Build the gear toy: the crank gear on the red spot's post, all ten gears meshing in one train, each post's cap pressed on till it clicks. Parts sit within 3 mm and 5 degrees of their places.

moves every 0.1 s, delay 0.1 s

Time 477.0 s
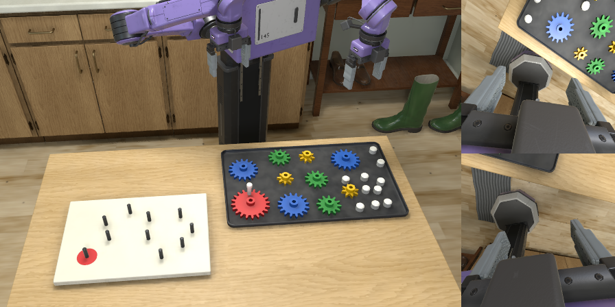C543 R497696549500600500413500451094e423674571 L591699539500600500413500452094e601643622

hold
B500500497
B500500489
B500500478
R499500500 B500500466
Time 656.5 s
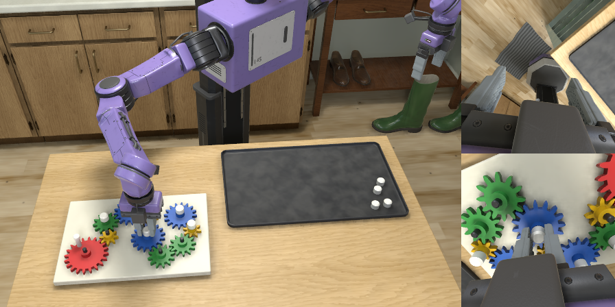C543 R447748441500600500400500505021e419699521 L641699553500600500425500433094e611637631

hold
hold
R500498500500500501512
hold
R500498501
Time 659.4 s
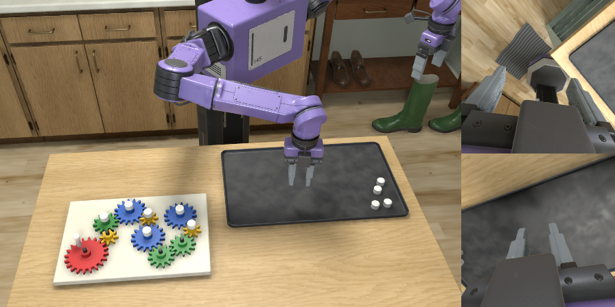C543 R550736477499600492400499505033e469670498 L641699553500600500425500433094e611637631

R568500522e564493504
R568500522498500499500e564497508
R567500522e565499512
R567500522498500499500e565503516
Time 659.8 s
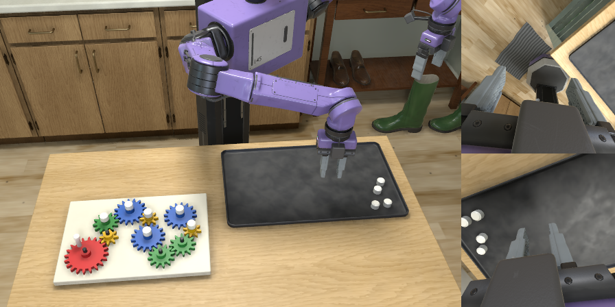C543 R572736484499600490400499505033e490668500 L641699553500600500425500433094e611637631

R567501522e565506521
R567502522498500499500e565510526
R567508521498500499500e565517531
R563516520e562524534
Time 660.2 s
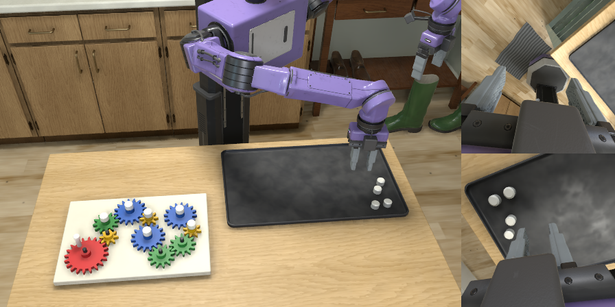C543 R594736492499599489400499505033e512671508 L641699553500600500425500433094e611637631

R550528516498499499500e550529529
R535536511498499499500
R519535505
R508528501498500499500
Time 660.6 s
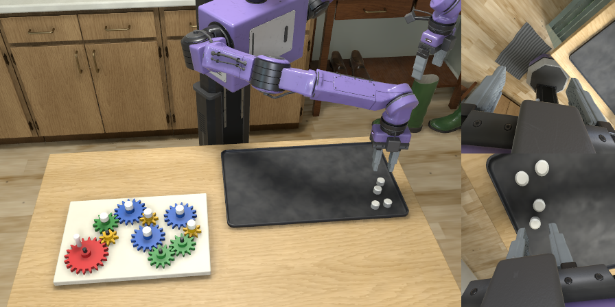C543 R607746497498599487400499504033e526680517 L641699553500600500425500433094e611637631

R502516499
R500508499
hold
hold
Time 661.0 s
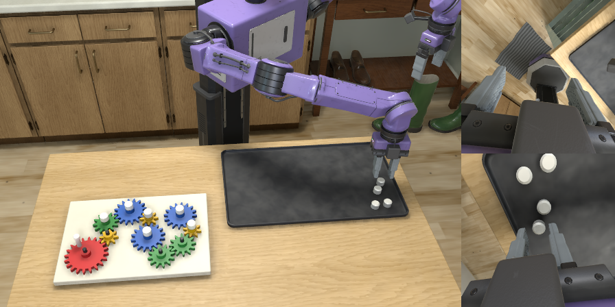C543 R608751496499599486400500504033e527682517 L641699553500600500425500433094e611637631

hold
R500503500
R499507500
R499513500
R499516500
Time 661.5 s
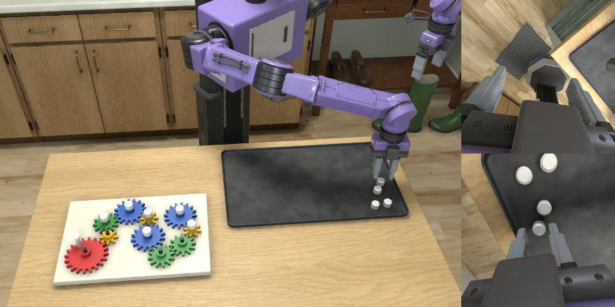C543 R608752496499599486400500504033e527682517 L641699553500600500425500433094e611637631

R499515500
R500512500
R500507500
hold
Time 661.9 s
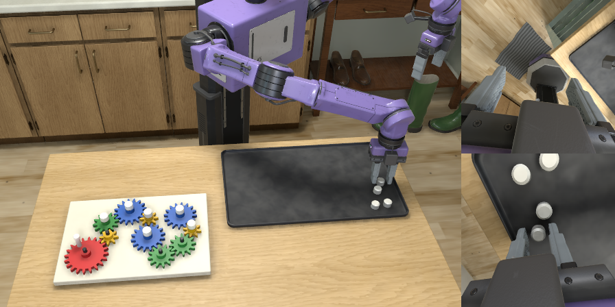C543 R608757496499599486400500505033e527684517 L641699553500600500425500433094e611637631

hold
R500500500500500500467
hold
hold
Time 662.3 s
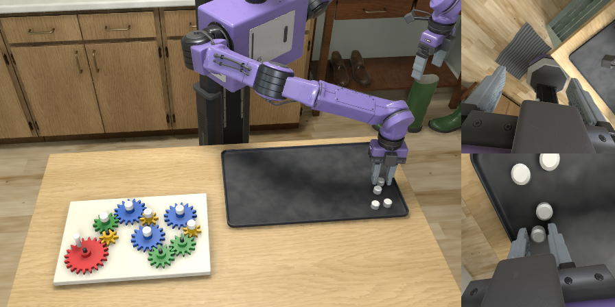C543 R608757496499599486400500505021e527684517 L641699553500600500425500433094e611637631

hold
R500499501
R500492501
R499483500
R496466498e492484495
R490453496e486477491
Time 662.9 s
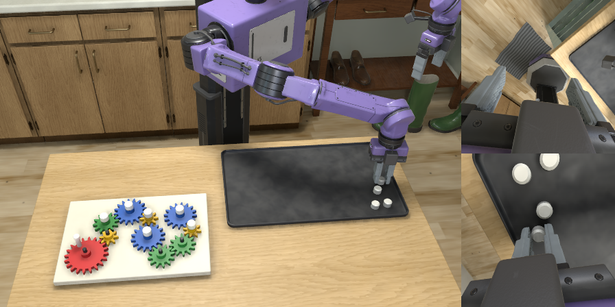C543 R608754496499599486400500504021e526682517 L641699553500600500425500433094e611637631

R477448490
R462453484
R447468478
R438482474e440478470
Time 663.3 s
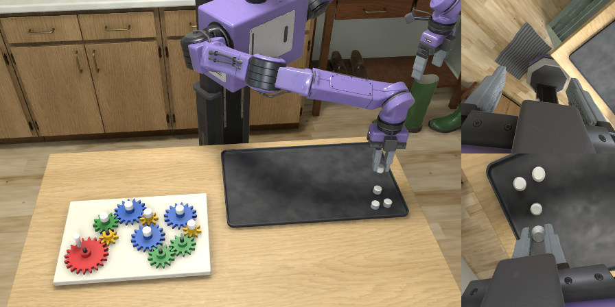C543 R600738493500599485400501504021e515671510 L641699553500600500425500433094e611637631

R433493473e437487471
R432498472e436493475
R432500472e436496480
R432501472e437499485
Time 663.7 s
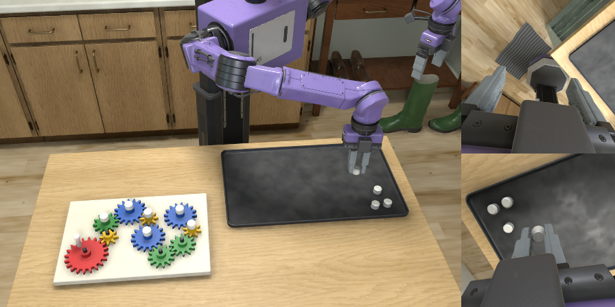C543 R579735484500599486400501504021e494667501 L641699553500600500425500433094e611637631

R432501472e437503489
R432500472e438505493
R432501472e438508497
R432501472e440511500
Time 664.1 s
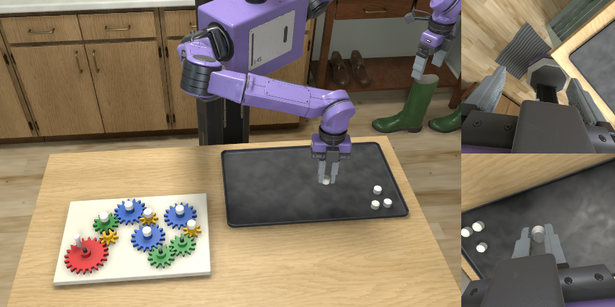C543 R557735474500599486400501504021e473669498 L641699553500600500425500433094e611637631

R432501472e442515503
R432501472
R432501472
R432501472
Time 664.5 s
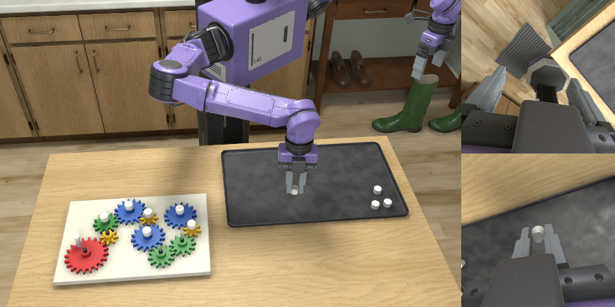C543 R536735465500599486400501504021e454674500 L641699553500600500425500433094e611637631

R432501472
R432501472
R432501471
R432501471
